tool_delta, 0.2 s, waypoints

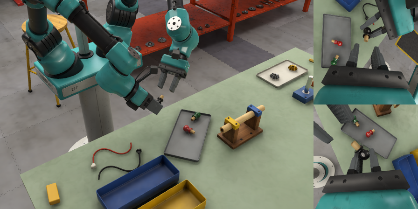R -11 693 846, 73 68 2, 33 -32 -89, 21. L 27 655 915, -37 67 -65, -90 -8 42, 34. Camera 1664, -1 63 78, 100 1 0

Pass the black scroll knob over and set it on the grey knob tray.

R500500500500500500479 L501500501499500500500
